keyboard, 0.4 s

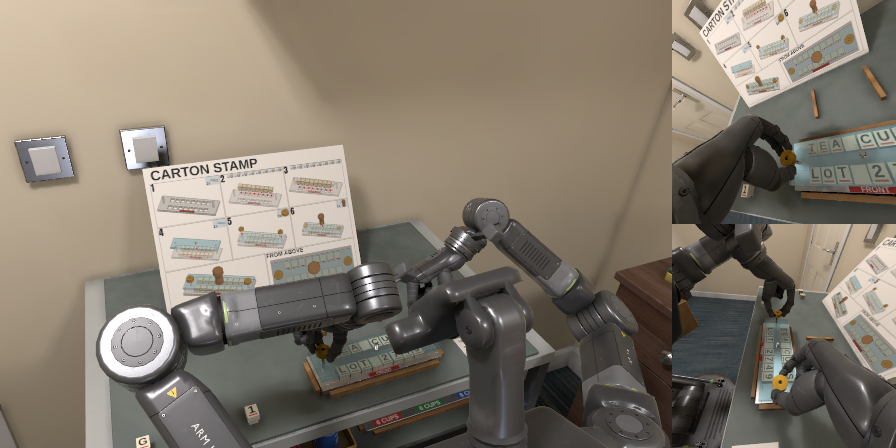R 191 647 735, 0 88 -48, -100 -1 -2, 11, tips 16 28 124, 16 63 125, 6 45 65, -10 42 58, -22 41 52. L 1 647 655, -2 100 0, 71 1 -71, 18, tips 15 -29 124, 24 -63 125, 7 -62 125, -10 -43 56, -22 -42 51. Base. Camera 723, 2 52 85, 100 -4 0

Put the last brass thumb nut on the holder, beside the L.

R> a1 f8 x11 L> d2 f9 w1 x15
